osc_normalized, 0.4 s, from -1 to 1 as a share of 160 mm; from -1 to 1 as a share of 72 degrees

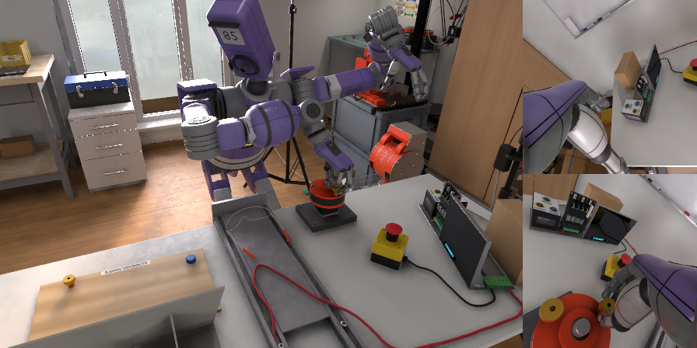R 494 80 136, -1 0 -100, 91 41 -1, 19, tips 15 30 124, 24 63 126, 7 63 125, -10 40 60. L 379 372 335, 0 0 -100, -94 -34 0, 96, tips 15 12 123, 21 -106 124, 4 -106 125, -13 -107 122. Base. Camera 1212 -469 688, -79 35 -50, 41 91 -1

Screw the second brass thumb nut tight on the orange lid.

[-0.003, -0.003, 0.001, 0.000, -0.004, -0.652, 0.92, -0.004, -0.029, 0.008, 0.003, 0.018, 0.005, -0.001, 0.020, 0.009, 0.000, 0.003, -0.010, 0.000, 0.000, 0.000, 0.000, 0.000, 0.000, -1.00, 0.000, 0.000, 0.000, 0.000, 0.000, 0.000, 0.000, 0.000, 0.000, 0.000, 0.000, 0.000, 0.000, 0.000, 0.000]
